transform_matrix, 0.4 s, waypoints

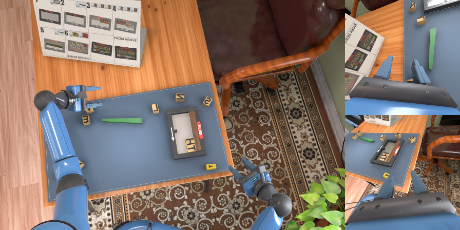R 490 -172 850, 53 63 -57, 76 -65 0, 46. L 607 410 841, 51 -53 -68, -86 -28 -42, 52. Base. Camera 170 -10 2211, 31 8 -95, 27 -96 0
right matrix: 0.373 0.762 0.529 0.490 0.435 -0.647 0.626 -0.172 0.819 -0.003 -0.573 0.850; gripper: 0.046
left matrix: -0.031 -0.862 0.507 0.607 -0.800 -0.283 -0.530 0.410 0.599 -0.422 -0.680 0.841; gripper: 0.052
base: 0.000 0.000 0.000

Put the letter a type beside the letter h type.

right matrix: 0.373 0.762 0.529 0.490 0.435 -0.648 0.626 -0.172 0.819 -0.003 -0.573 0.850
left matrix: 0.268 -0.788 0.554 0.581 -0.496 -0.606 -0.622 0.448 0.826 -0.108 -0.554 0.832
